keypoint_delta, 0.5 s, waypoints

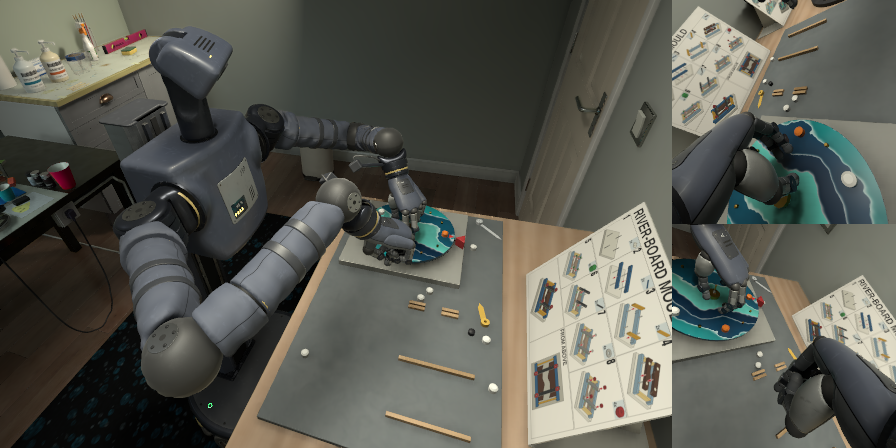R 77 557 544, 0 100 0, 93 0 36, 0, tips 21 44 80, 17 48 124, 6 44 75, -10 40 66, -23 39 60. L 137 651 754, 0 100 0, -41 0 91, 25, tips 15 -27 124, 23 -67 125, 6 -66 125, -10 -40 63, -22 -40 57. Base. Camera 742, -3 64 77, 100 5 0

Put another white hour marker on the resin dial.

R500500501t500500500i500500500m500500500r500500500l500500500 L546518371487500499513500505t500499500i500500500m500499500r500500503l500500502 B500500500
